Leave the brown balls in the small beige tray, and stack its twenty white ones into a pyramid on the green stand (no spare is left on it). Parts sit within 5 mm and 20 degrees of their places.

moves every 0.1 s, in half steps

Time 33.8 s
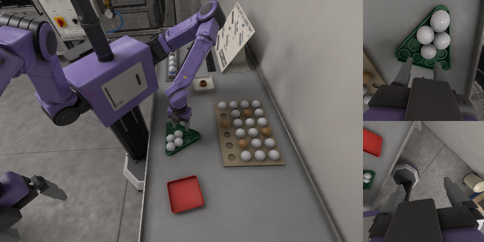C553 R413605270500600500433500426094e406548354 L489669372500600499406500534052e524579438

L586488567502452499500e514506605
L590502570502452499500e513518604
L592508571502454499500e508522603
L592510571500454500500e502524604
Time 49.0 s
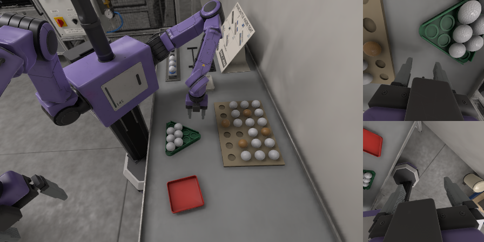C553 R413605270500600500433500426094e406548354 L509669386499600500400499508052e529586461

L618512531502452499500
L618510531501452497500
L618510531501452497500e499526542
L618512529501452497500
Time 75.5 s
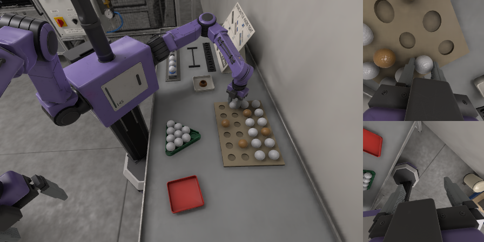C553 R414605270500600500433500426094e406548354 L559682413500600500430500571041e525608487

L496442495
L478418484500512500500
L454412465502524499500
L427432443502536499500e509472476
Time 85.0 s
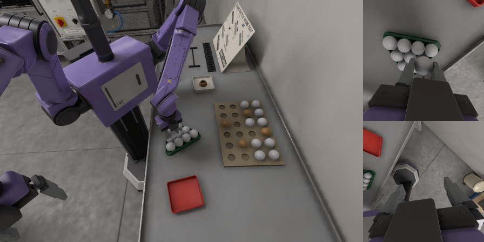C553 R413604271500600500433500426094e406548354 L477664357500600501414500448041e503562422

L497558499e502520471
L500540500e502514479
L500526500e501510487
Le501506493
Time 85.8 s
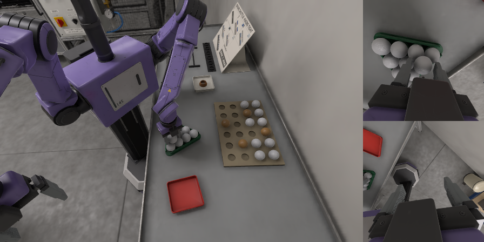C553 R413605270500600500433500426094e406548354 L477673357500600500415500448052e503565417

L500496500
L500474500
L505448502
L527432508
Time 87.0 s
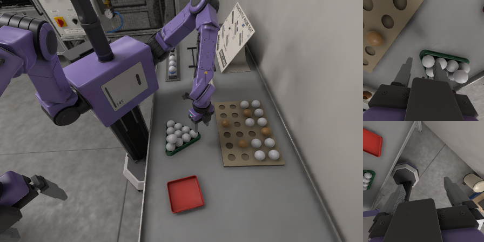C553 R413605270500600500433500426094e406548354 L512665367500600500417500445052e516568439

L632522536499496498500
L632524536500496500500
L632524536500496500500e533542536
L632522536502496499500e531542530
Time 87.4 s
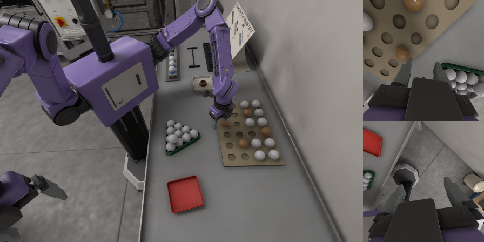C553 R413605270500600500433500426094e406548354 L534668372499600500418499443052e522574446

L632522536501496497500e528544525
L632520536501496497500e526542519
L629518535499494498500e524542514
L626516534e521540508
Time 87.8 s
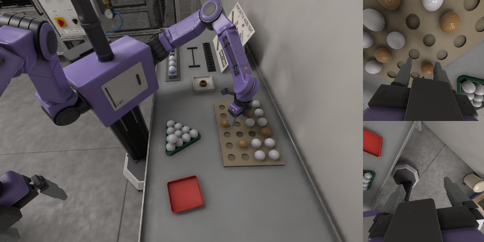C553 R413605270500600500433500426094e406548354 L555672378499600500419499441052e527581449

L619512533499496498500e520538500
L600510528e515532495
L574506520499496498500e510522493
L544502511e507516495
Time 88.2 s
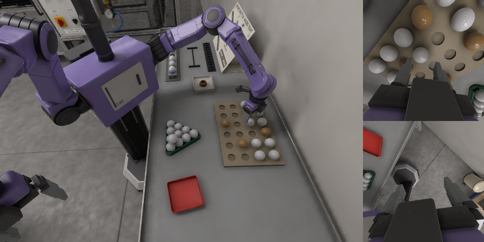C553 R414605271500600500433500426094e406548354 L571673383500600500421499439052e530587449

L521500504
hold
hold
hold
L499520498
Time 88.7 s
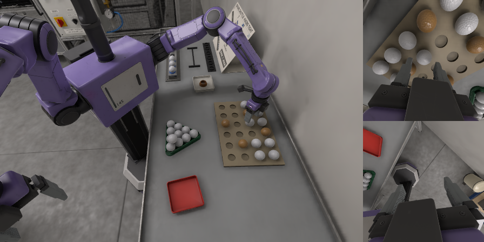C553 R413605270500600500433500426094e406548354 L573673383500600499421500439052e530588449

L497540499502500499500
L497552499
L499546498
L500532500
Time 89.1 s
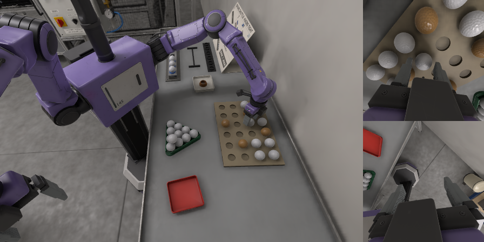C553 R414605270500600500433500426094e406548354 L573680383500600500421501439052e531590447

L500520500
hold
L500504500500500500460
L500500500500500500460
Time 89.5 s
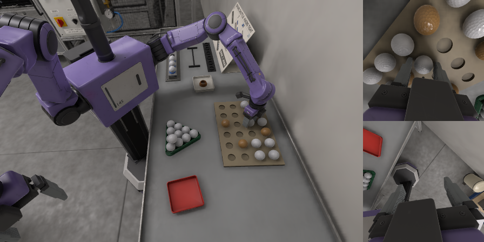C553 R413605271500600500433500426094e406548354 L573683383500600500421501439047e531591446

L500498500500500500460
L500498500500500500490
L500492500500500500490
L498470501500500500490
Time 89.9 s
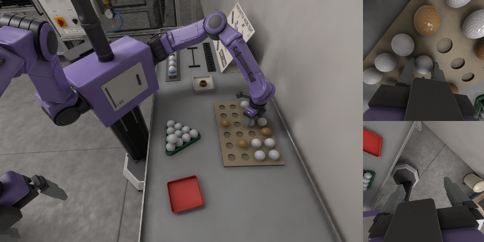C553 R414605270500600500433500426094e406548354 L573682383500600500421501439041e531591446

L496444500500504500500
L479420496500516500500e489468525
L456408489500530500500e486464532
L424420481500540500500e483462531
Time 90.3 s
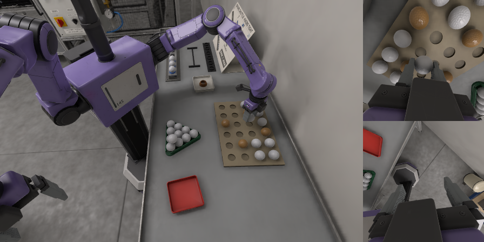C553 R414605270500600500433500426094e406548354 L569670382501600500415501447041e530587450

L396440476501546502500
L376464471501548502500
L366476469501548502500
L364484468501548502500e487474499
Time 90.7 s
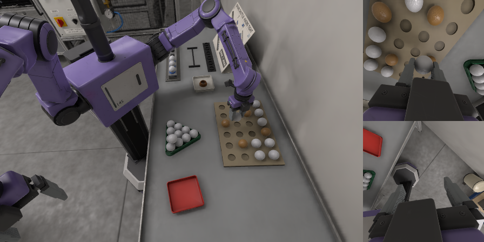C553 R413605270500600500433500426094e406548354 L549663377501600500404501471041e526580453

L363486471501548502500e488478492
L363488471501548502500e487480486
L363488471501548502500e486478478
L362488469500548500500e484478470
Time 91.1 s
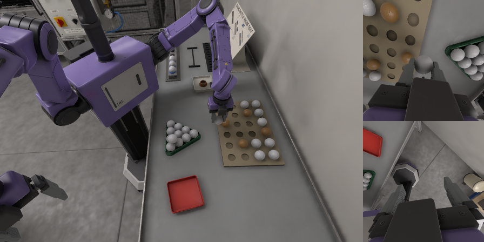C553 R414605271500600500433500426094e406548354 L527661372501600500400501497041e524577451

L362488469500548500500e483478462
L362492469501548502500e484480453
L362494469501548502500e483482446
L367500471499548503500
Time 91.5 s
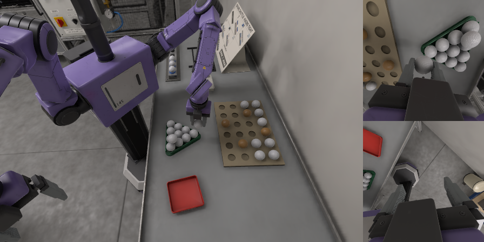C553 R413604270500600500433500426094e406548354 L505660367501600501403501524041e521573444

L376502471499546503500
L396506478499540503500
L420506483501534502500
L449504489500522500500
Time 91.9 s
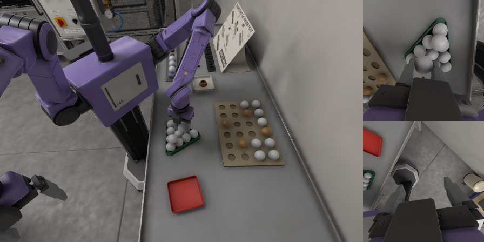C553 R413605270500600500433500426094e406548354 L489661364501600500411500545041e518571435

hold
hold
hold
hold
hold
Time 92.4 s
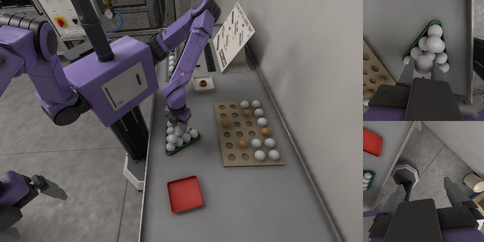C553 R414605270500600500433500426094e406548354 L487661363501600500412500548041e517571433

L500526500
L503552501499500503500e514526483
L501564502e514530476
L503556501e513528481
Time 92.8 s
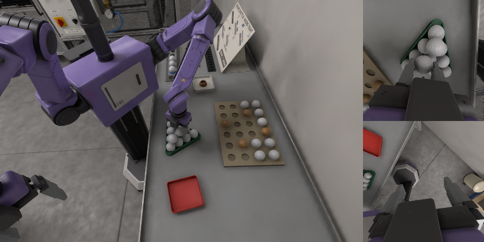C553 R413605270500600500433500426094e406548354 L487668363500600500412500548041e519574431

L500540500e506518484
L500524500e504512489
L498512501e501506493
L500506500499500498511e501502497
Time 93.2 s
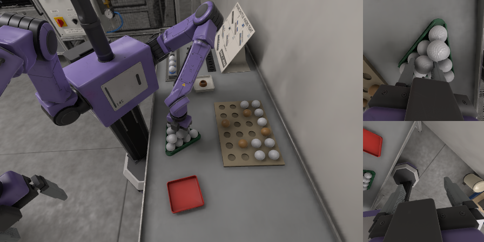C553 R413605270500600500433500426094e406548354 L487672363500600500412500548046e520576429

hold
L501498502
L500474500
L505448502
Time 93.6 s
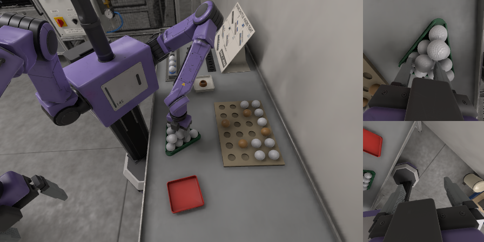C553 R414605270500600500433500426094e406548354 L487672363500600500412500548052e520576429

L528432505500494500500
L558432512501488502500
L593458518501484502500e520504565
L618484525500484500500e529522566
